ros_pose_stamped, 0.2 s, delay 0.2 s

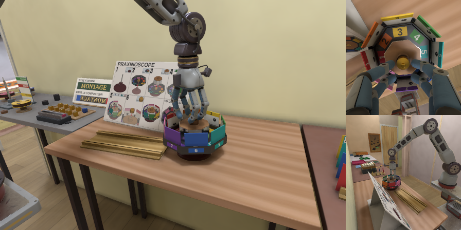R 762 -293 139, 0 -1 -100, -36 -93 0, 34, tips 18 -25 147, 18 25 147, -18 24 146, -18 -25 147. Base. Camera 228 -565 380, 79 49 -37, 51 -86 -5
pose: {position: {x: 0.7616, y: -0.2930, z: 0.1388}, orientation: {x: 0.983, y: -0.184, z: 0.003, w: 0.002}}
gripper: {position: 0.0342}
thumb: {thumb_x: 0.0179, thumb_y: -0.0254, thumb_z: 0.1465}
index: {index_x: 0.0184, index_y: 0.0248, index_z: 0.1468}
middle: {middle_x: -0.0184, middle_y: 0.0244, middle_z: 0.1464}
ring: {ring_x: -0.0184, ring_y: -0.0247, ring_z: 0.1466}
base: {forward: 0.0000, left: 0.0000, turn_left: 0.000}

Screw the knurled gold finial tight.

pose: {position: {x: 0.7634, y: -0.3096, z: 0.1387}, orientation: {x: 0.955, y: 0.295, z: -0.001, w: 0.002}}
thumb: {thumb_x: 0.0179, thumb_y: -0.0259, thumb_z: 0.1470}
index: {index_x: 0.0184, index_y: 0.0252, index_z: 0.1468}
middle: {middle_x: -0.0184, middle_y: 0.0238, middle_z: 0.1465}
ring: {ring_x: -0.0184, ring_y: -0.0248, ring_z: 0.1466}
